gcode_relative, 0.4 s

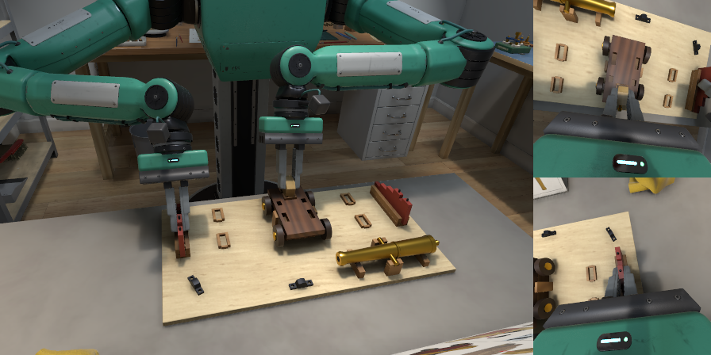R 584 -280 49, 59 -4 -80, -6 -100 1, 7. L 544 -71 74, 40 -11 -91, -6 -99 9, 17. Base. Camera 1054 -293 462, -78 27 -57, 30 95 5

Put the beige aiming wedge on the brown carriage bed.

T1 G91 G1 X0.0 Y0.0 Z0.0 A0.0 B0.0 C0.0 S0.0
T2 G91 G1 X1.3 Y1.5 Z-2.0 A1.8 B-1.1 C-0.1 S0.0
